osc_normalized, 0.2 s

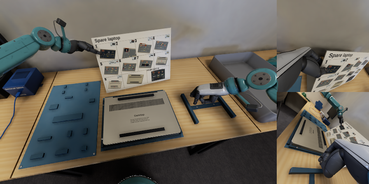R 484 -248 95, 4 13 -99, 31 94 14, 0, tips 21 44 80, 17 48 124, 6 44 75. L 691 226 212, 3 -89 -45, -90 -23 38, 0, tips 15 -39 124, 21 -51 126, 4 -52 125. Base. Camera 180 4 528, 63 3 -77, 4 -100 0

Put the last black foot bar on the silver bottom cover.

[0.000, 0.000, 0.000, 0.000, 0.000, 0.000, 1.00, 0.000, 0.000, 0.000, 0.000, 0.000, 0.000, 0.000, 0.000, 0.000, 0.046, 0.019, -0.018, -0.018, 0.058, -0.004, 1.00, 0.000, 0.000, 0.000, 0.000, 0.000, 0.000, 0.000, 0.000, 0.000, 0.000, 0.000, 0.000]
